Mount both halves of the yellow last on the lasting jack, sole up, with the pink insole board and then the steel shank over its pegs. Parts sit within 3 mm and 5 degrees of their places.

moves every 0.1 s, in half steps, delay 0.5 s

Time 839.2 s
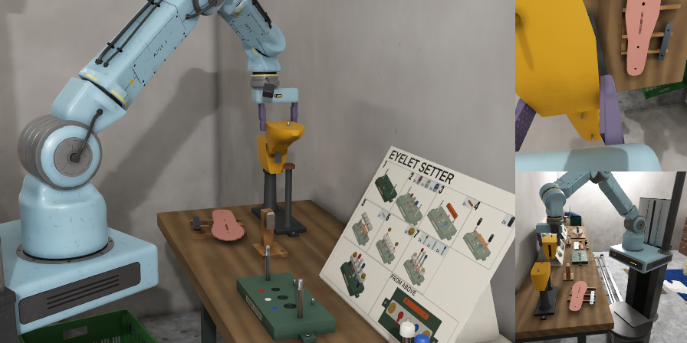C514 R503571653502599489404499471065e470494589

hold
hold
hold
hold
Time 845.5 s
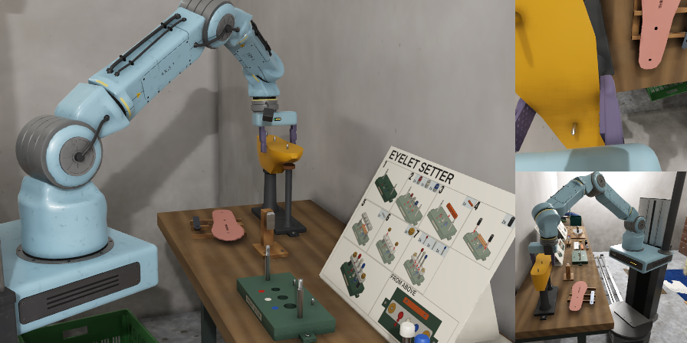C514 R503589664504599488404500471065e473507600

hold
R500500500500500500510
R500504500
R497508500498500501500
R497508500
R500504500
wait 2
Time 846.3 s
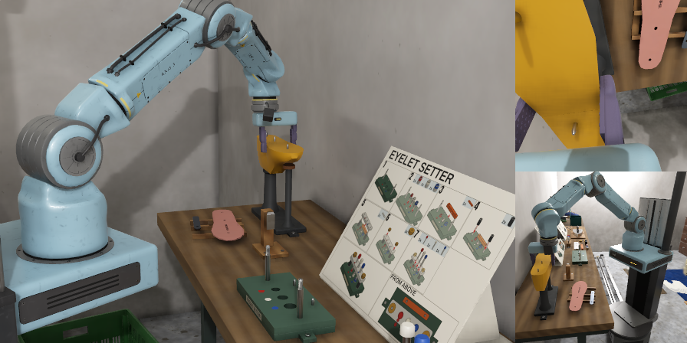C514 R503588664503599488404500471072e473507600

hold
R497492500
R496480498
R497462500
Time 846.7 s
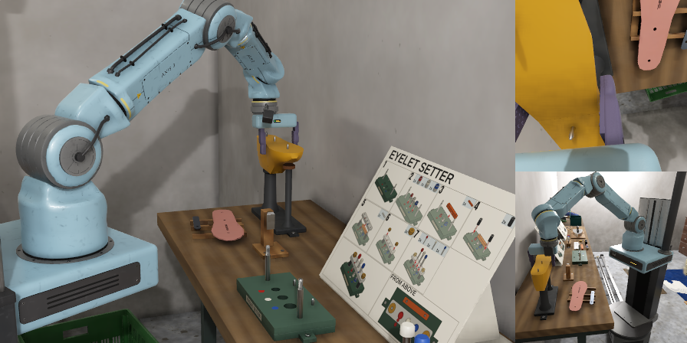C514 R503590664503599488404499471072e473508600

R500446500500502500494
R497432500500510500500
R493434498497524500500
R493460498494542499500
R490494497494556499500
